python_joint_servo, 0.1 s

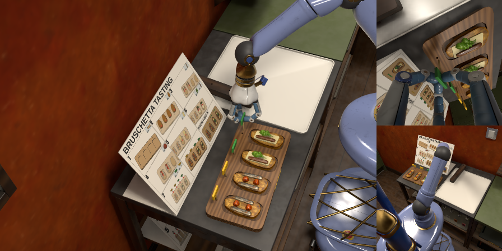R joints 9 40 38 96 -15 48 -96, 521 201 96, -3 22 -98, -59 78 19, 3, tips 0 -9 132, 11 6 133, -7 2 132. Torso joints 505. Base. Camera 186 1116 1309, 31 -54 -78, -90 -43 -7
arm.servo_j([0.163, 0.697, 0.657, 1.674, -0.254, 0.846, -1.682])
arm.gripper.move(0.003)
arm.move_thumb(0.000, -0.009, 0.132)
arm.move_index(0.011, 0.006, 0.133)
arm.move_middle(-0.007, 0.002, 0.132)
torso.move(0.505)
base.move(0.000, 0.000, 0.000)

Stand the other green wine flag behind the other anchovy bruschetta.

arm.servo_j([0.161, 0.698, 0.650, 1.690, -0.260, 0.811, -1.673])
arm.gripper.move(0.000)
arm.move_thumb(0.000, -0.006, 0.130)
arm.move_index(0.001, 0.000, 0.125)
arm.move_middle(0.000, 0.000, 0.127)
